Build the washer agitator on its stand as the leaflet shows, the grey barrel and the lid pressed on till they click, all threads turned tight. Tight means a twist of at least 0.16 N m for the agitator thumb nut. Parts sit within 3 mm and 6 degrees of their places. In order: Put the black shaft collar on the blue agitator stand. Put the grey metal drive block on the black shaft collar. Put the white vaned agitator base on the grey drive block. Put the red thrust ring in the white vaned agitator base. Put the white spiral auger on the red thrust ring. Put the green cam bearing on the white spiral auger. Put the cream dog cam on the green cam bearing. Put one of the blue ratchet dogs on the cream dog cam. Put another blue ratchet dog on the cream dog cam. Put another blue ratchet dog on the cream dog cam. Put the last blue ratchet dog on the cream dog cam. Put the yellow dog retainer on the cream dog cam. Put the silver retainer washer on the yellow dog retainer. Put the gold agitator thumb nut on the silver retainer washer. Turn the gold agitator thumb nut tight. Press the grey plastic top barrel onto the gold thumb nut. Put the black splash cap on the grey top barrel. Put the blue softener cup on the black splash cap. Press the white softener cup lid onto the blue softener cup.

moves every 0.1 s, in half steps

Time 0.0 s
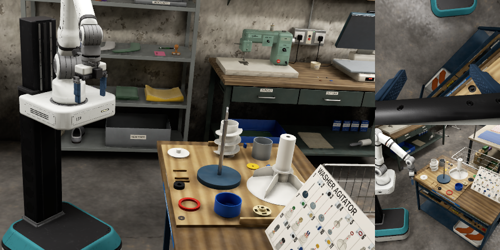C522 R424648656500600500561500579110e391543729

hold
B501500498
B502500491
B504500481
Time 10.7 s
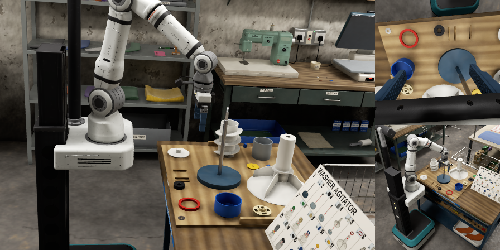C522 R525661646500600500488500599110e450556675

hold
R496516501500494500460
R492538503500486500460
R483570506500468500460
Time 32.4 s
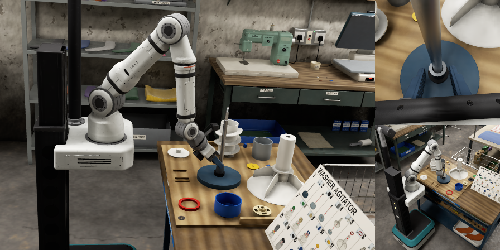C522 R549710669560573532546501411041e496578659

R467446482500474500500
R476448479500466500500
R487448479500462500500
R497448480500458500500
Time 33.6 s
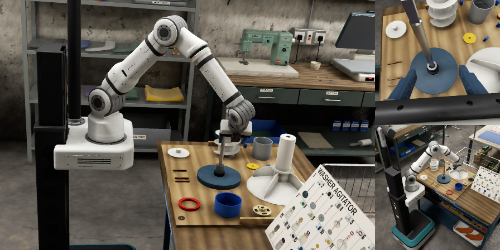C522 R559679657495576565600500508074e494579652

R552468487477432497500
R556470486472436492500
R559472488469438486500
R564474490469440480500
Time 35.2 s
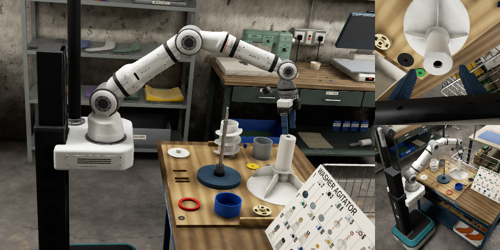C522 R612666657517598489552500585074e511590673

hold
R500506500
R500516500
R501532501
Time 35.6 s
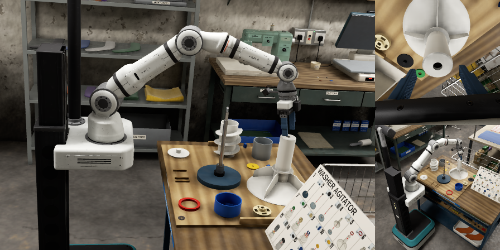C522 R612668657517598489552500585074e512590673

R501542501
R500538500
R500528500
R499516499
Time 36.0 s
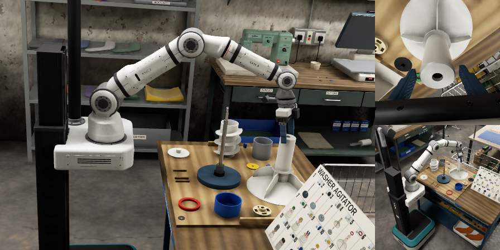C522 R612675658517598489552500585074e513592673

R500508500501500499469
hold
hold
hold
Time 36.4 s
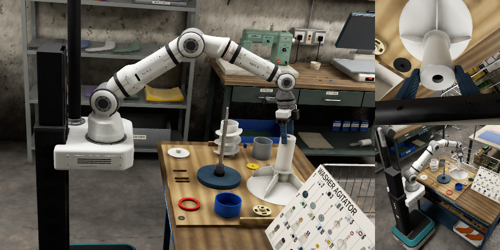C522 R612676657517598490552500585059e513592673

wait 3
R500490500
R500474500
R499434501
R497394503
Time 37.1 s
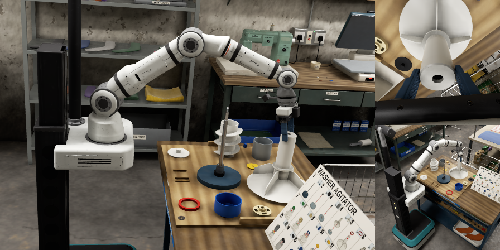C522 R612671658516598490552500585059e512591673

R494366506
R493362507
R489362511
R483364514
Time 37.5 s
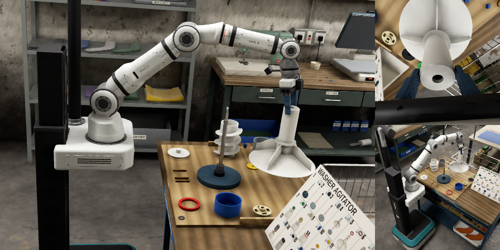C522 R611643659516598490552500585059e508586674

R477364520
R472368523
R465372527
R456376530
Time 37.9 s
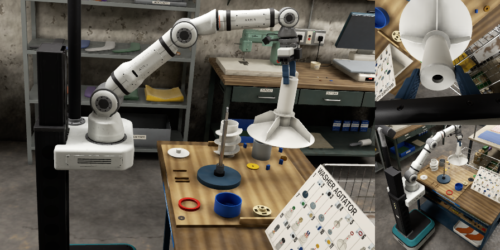C522 R605616664516598490552500585059e506583676

R442382533
R429390534
R412402534
R400418530
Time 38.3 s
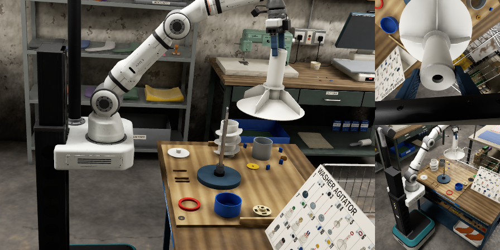C522 R591594671517598490552500585059e496575679

R384440520
R376460509500502500500
R376488495
R385510485
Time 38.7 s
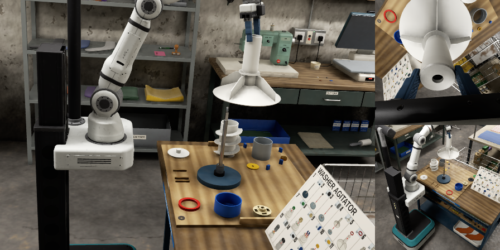C522 R566586673518598490553500585059e469561680

R414528482
R445532485
R476526490
R493514496
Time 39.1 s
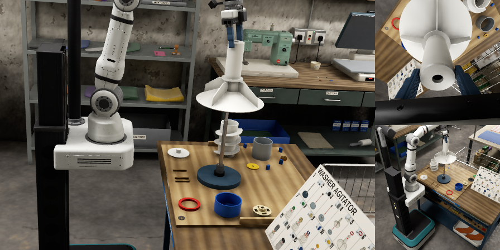C522 R553592670517598490553500585059e453556680

R496506499
R497504500
hold
R500498500
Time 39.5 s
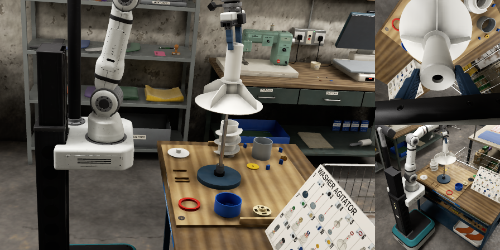C522 R553594670517598490553500585059e452556680

hold
hold
R499504501500498500500
R499514501501498501500
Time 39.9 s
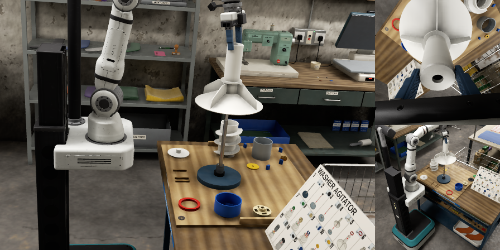C522 R553594670517598490553500585059e452556680

R497526500
R499536499
R499544499
R499548501
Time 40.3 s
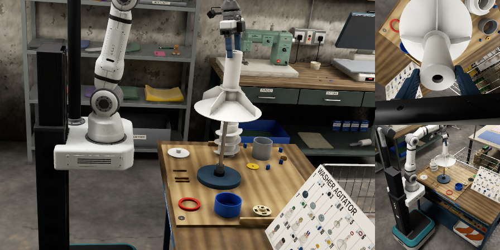C522 R553602670517598490552499585059e451556680

R499550501
R500554500
R499562499
R499570499
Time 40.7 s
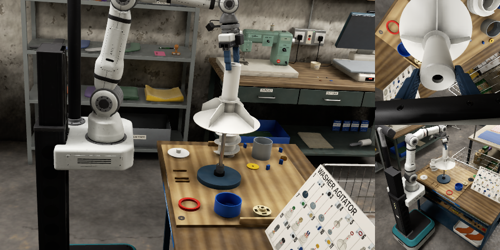C522 R553614670517598490552499585059e450556680

R499576501
R499576501
R497576500
R497576500
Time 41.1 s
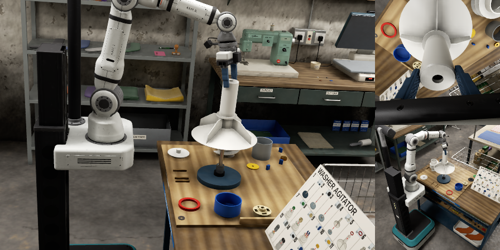C522 R553631670517598490552499585059e451556680

R497576500
R499574501
R499568501
R500560500
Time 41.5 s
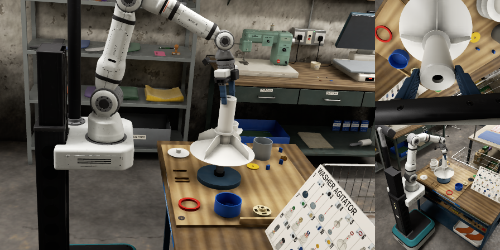C522 R553647670517598490552499585059e456557680

R499546499
R497536500
R497528500
R499526501
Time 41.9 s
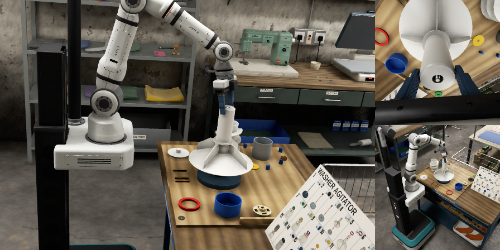C522 R552656670517598490552499585059e459558680

R500528500
R500528500
R499526499
R497526500
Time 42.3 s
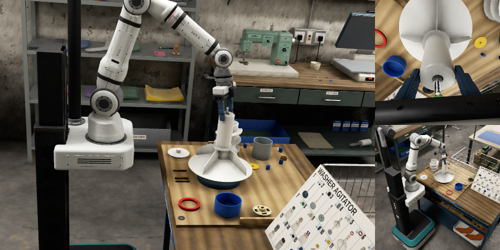C522 R553663670517598490552499585059e462559680

R497526500
R499522501
R500516500
R500510500
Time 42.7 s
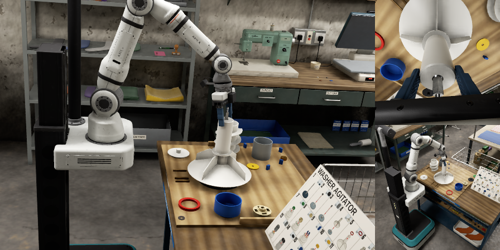C522 R552668670517598490552499585059e465559679

R499506501
R497504500
hold
hold
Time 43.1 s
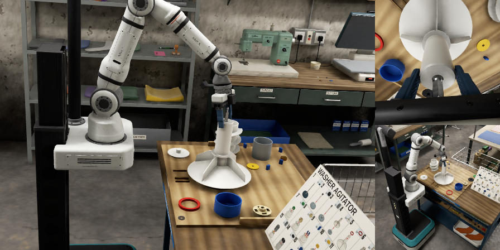C522 R552669670517598491552499585059e466560679

R500498500
hold
R500500500499500501510
hold
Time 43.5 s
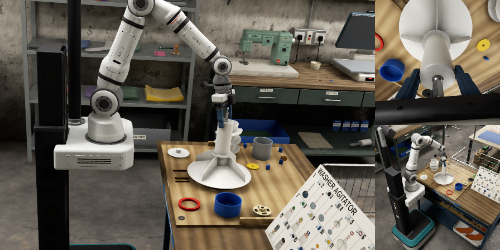C522 R552669670517598490552500585059e466560679

hold
R499500499500500500500
hold
R500492500
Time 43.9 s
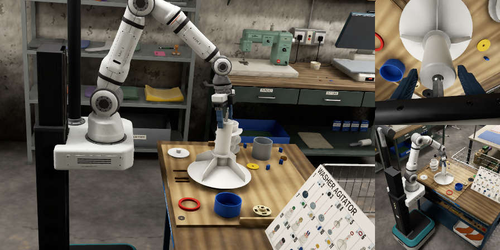C522 R552670670516598490552500585069e466560679

R500482500
R500464500
R501452496501500501500
R510452476503504506500
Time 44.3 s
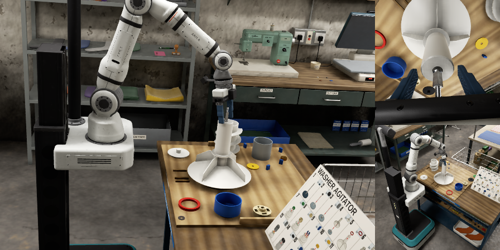C522 R552663670516598490552500585069e463559679

R521466450507510510525
R529496419511518517500
R526522397517522523500
R512546388520526525500
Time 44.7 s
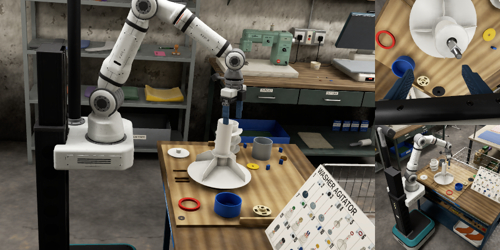C522 R557661655504600497561499579088e473562673

R497558390523530525500
R478566400527532527500
R461570408530532527500
R446574418533534527500
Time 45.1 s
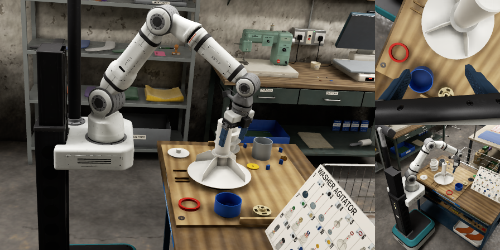C522 R554674633486597518578499563094e487573657

R435576430533534524500
R425578442534534522500
R418578455534532520500
R416582465535532515500
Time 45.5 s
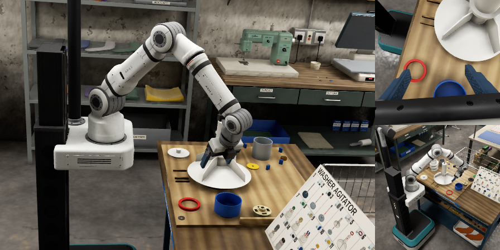C522 R539690621479586546591500542094e492583639

R418586475534530514500
R426596483531526511500
R439600490525522508500
R460584497518516504500
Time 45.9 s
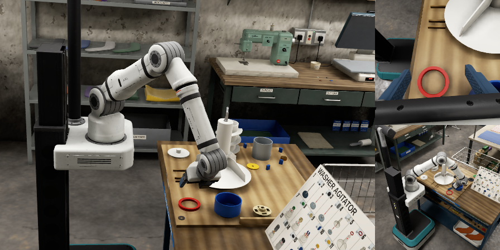C522 R524710617484572568597500523094e492597621

R480560500511510503500
R496534501504506501500
R500518500501502501500
R500506500
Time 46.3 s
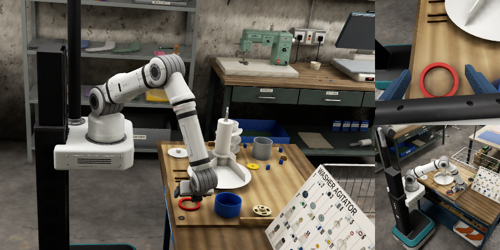C522 R521719617486568572598500518094e493604616

hold
hold
R500506500
R500514500
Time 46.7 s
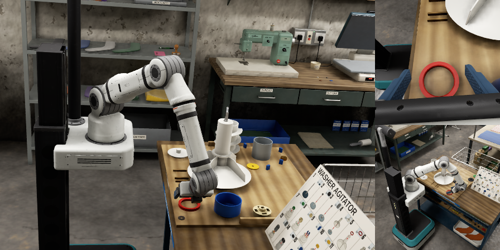C522 R521720617486568572598501518094e493605616

R500522500
R500528500
R500526500
R500520500
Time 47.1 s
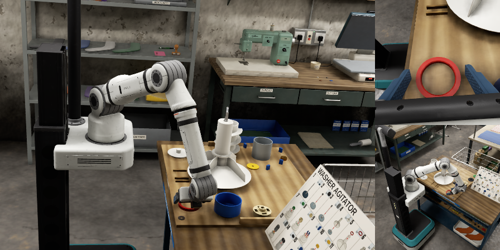C522 R521725617486568572598501518094e495608614

R500512500
R500508500499500499474
hold
hold
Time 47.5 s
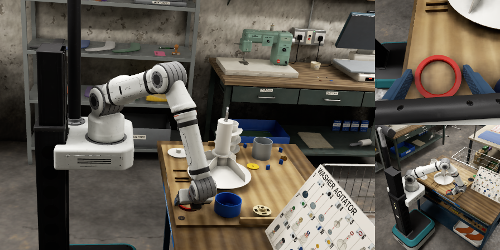C522 R521726617486568572598500518083e495609614

hold
hold
hold
R500498500
R500490500
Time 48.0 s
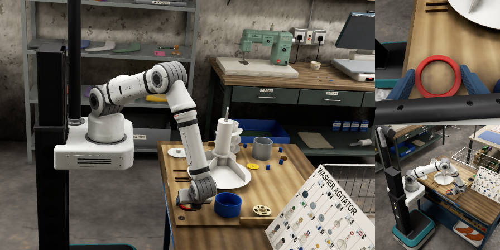C522 R521726617486568572598500518078e495609614

R500476500
R503442503501498501500
R507406504501496501500
R517382508500494500500
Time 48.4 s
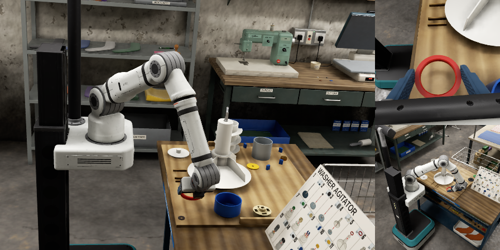C522 R522712617485568572598500520078e493602618

R524376515500494500500
R535378524501492501500
R543380531503490500500
R550386538501490499500
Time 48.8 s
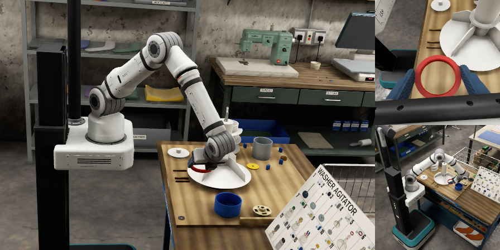C522 R530687622481568571597500526078e490588629

R551390545500490500500
R553394555501490501500
R553400563503490500500
R553406572501490499500
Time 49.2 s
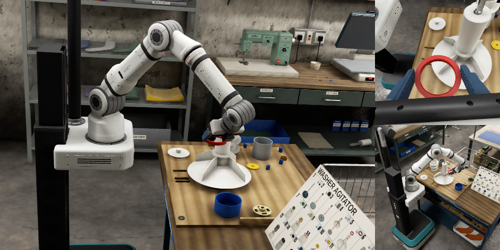C522 R541665634475568569594500533078e490581640

R548410579500490500500
R544414589501490501500
R539422595503492500500
R532434604501492499500
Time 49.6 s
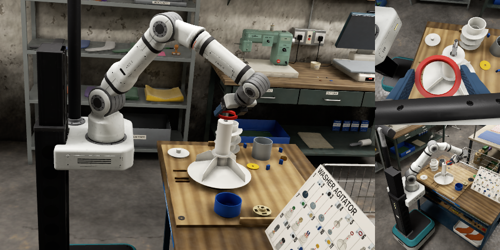C522 R550648653471568567592500540078e490576652

R522450609500494500500
R510476592501496501500
R503498565503496500500
R500510534501498499500
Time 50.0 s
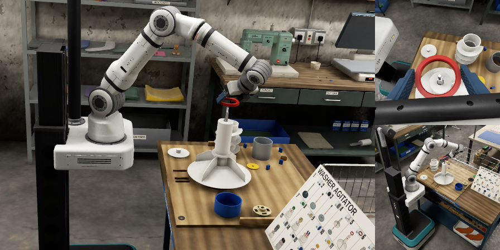C522 R552644670468568566590500543078e489572661

R500512514
R499510504
R500508500
hold
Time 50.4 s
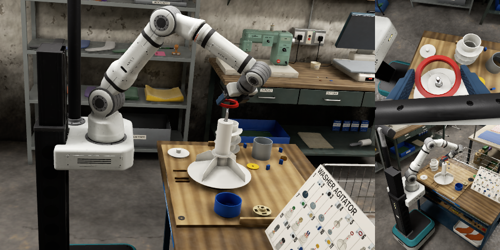C522 R552646671468568566590500543078e489572662

hold
hold
R499504501
R497512503
R497522503
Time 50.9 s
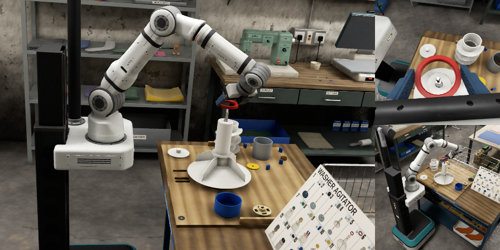C522 R551648672468568566590500543078e489572662

R497530500
R500536500
R500538500
R500540500
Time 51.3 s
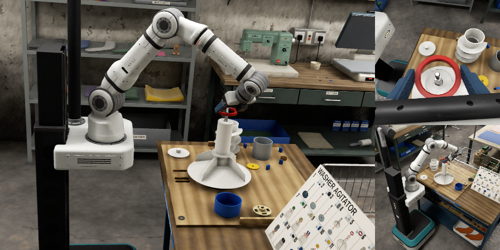C522 R551655672468568566590500543078e491574661

R500540500
R500538500
R500540500
R499544499
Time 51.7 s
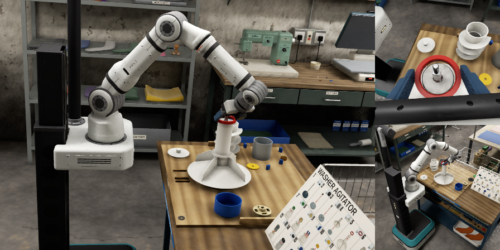C522 R551664672468568566590500543078e494576660

R499550499
R500560500
R500566500
R500570500
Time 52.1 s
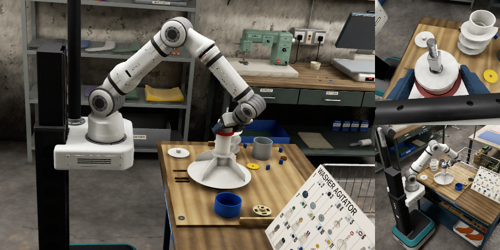C522 R551677672468568566590500543078e499581658

R500570500
R500570500
R500566500
R500554500
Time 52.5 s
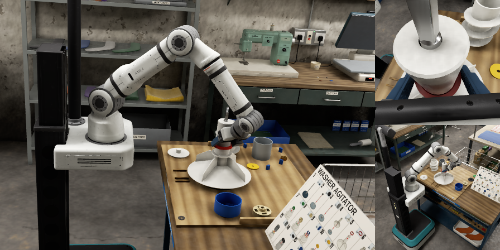C522 R551691672468568566590500543078e505587656

R500542500
R500526500
R500516500
R500508500
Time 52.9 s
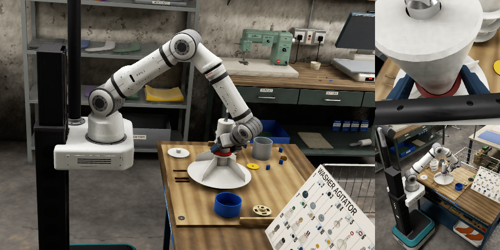C522 R551696672468568566590500543078e508590655

R499506499
R500502500
hold
hold
R500500500500500500511
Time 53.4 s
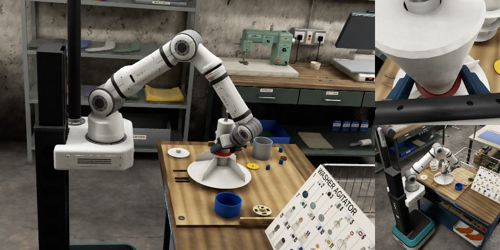C522 R551697672468568566590500543078e508591655

hold
hold
hold
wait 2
R500496497
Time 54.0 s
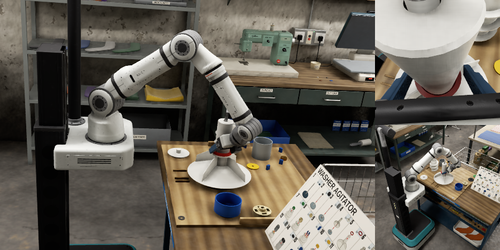C522 R551697672468568566590500543089e508591655

R503492492
R510478479497500500500
R520460463496502499500
R535442447493506496503
